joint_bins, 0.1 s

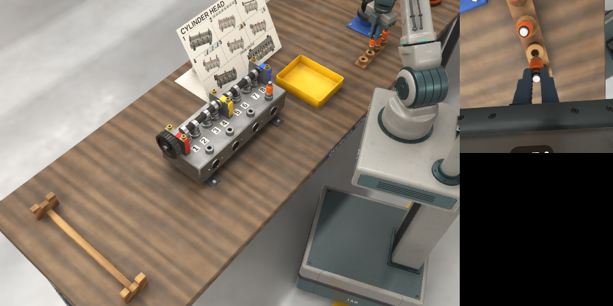R joints 58 42 -19 106 22 36 33, 210 -473 113, 0 1 -100, -83 55 1, 11. Torso joints 595. Base. Camera 246 1096 1312, 20 -57 -80, -94 -33 0

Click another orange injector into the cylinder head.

120 119 126 139 127 125 133 16 128 128 128 128
